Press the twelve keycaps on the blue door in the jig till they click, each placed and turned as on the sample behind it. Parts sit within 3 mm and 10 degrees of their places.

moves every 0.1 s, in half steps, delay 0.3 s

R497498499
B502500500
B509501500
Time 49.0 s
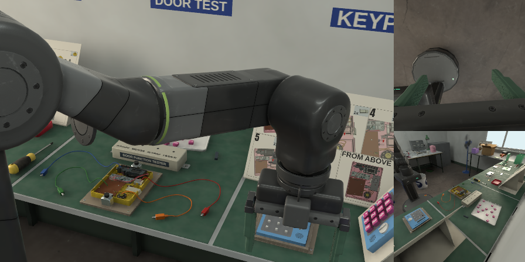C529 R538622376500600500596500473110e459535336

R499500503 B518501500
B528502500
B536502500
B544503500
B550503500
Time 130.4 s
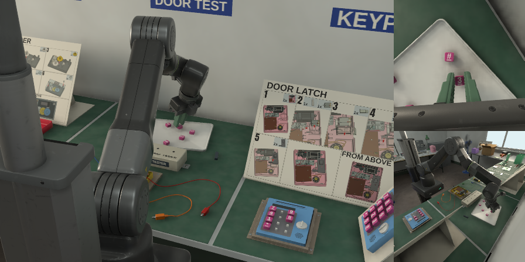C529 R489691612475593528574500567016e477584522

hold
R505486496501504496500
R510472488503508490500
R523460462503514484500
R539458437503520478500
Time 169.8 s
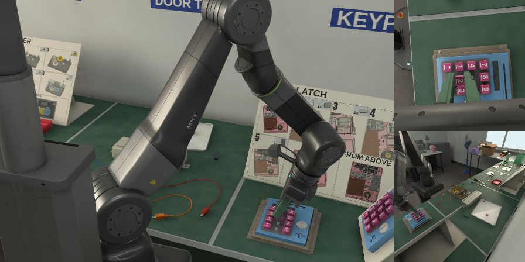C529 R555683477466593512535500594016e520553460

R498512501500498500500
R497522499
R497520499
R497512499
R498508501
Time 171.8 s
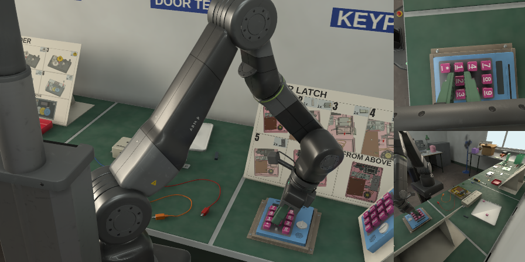C529 R555689477466593512534500594016e524556462

R497498499
R497488499
R495474504499502498500
R486458531496514495500
R473448561493526492506
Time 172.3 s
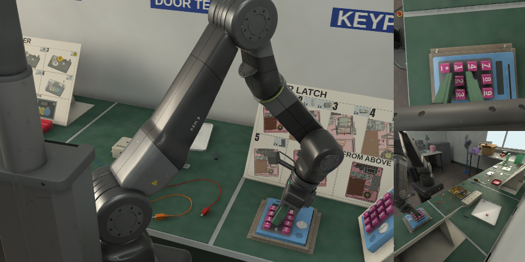C529 R554688477466593512534500594022e523555461

R463458588493532486500
R458472602494536479500
R457484611499540473500
R458488613504542471500
R458490613510542473500
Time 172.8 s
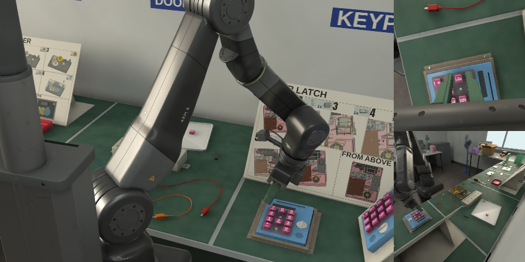C529 R549678493477596513552501585022e506547465

R458492613510540475500
R456494614514540480500
R452496615517538488500
R451498613516536498500
R451500613515536505500
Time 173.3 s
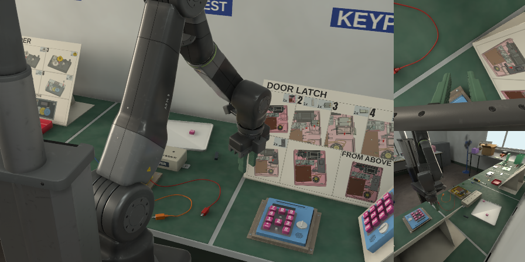C529 R538675521505598520577483562028e491544473

R451500613513536512500
R449502612512536515500
R449504612512534515500
R449506612512534517500
R449510612511534517500
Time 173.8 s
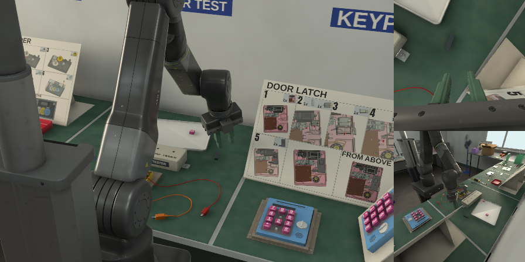C529 R525675552515595528593477529028e482549486

R449512612510534516500
R450518609510534516500
R454524602509534514500
R463532586506530511500
R472538563505524507500
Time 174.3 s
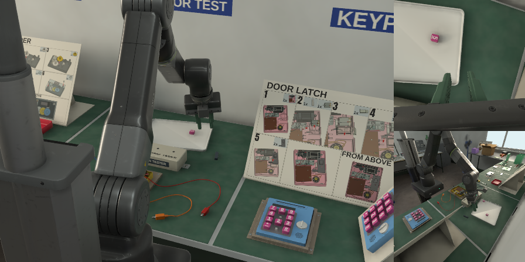C529 R511677584511594533599490495028e476560502

R485534535504516505500
R496524512503510503500
R501512502
hold
hold
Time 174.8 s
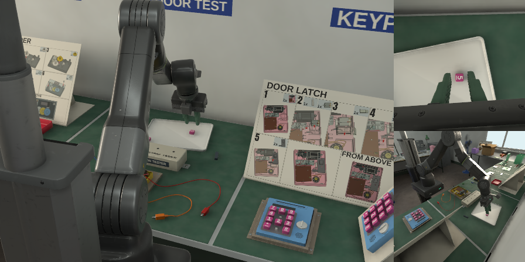C529 R501686604511593534595499470028e472573516

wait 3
R501498497
hold
R501498497
hold
hold
R499510496
R499522496
R499522498
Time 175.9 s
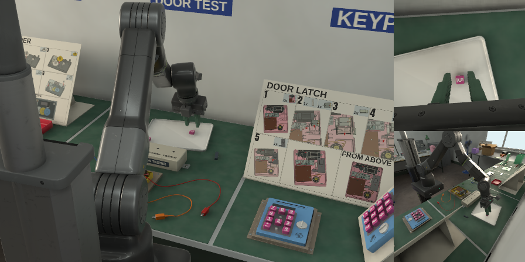C529 R502688605511593535595500468028e472574516

R499514498
hold
hold
R501498497500500500472
hold
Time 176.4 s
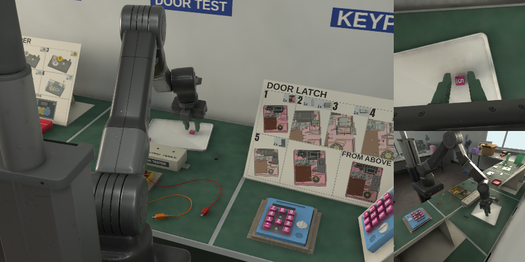C529 R502692605511593535595500468028e472577518

hold
hold
hold
R499490498
R499480498
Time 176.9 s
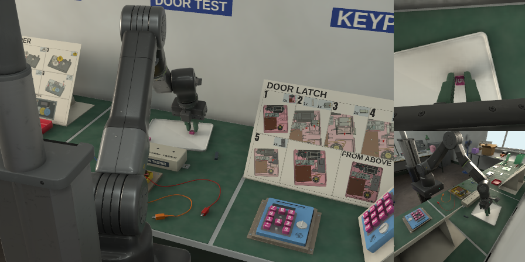C529 R502693604511593535595500468016e472577518

R499468498
R499462498
R500472500
hold
hold
hold
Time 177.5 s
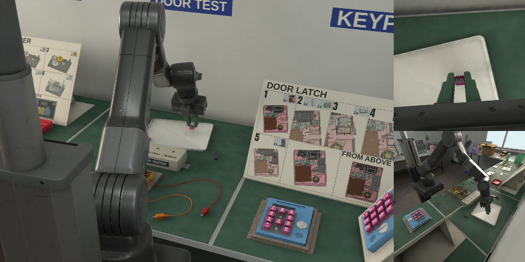C529 R501687604511593535595500468016e472573516

R502484493501496497500
R507470485501490497500
R519458459498482494500
R533456431495474491500
R545458405494468489500
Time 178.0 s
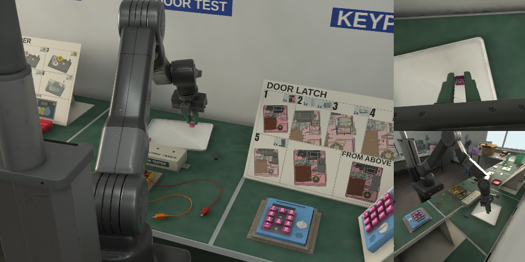C529 R502685604512593535595499470016e472572515

R552468390491464486500
R555478382490464484500
R557484382489464483500
R559488381487462481500
R559492381487462481500
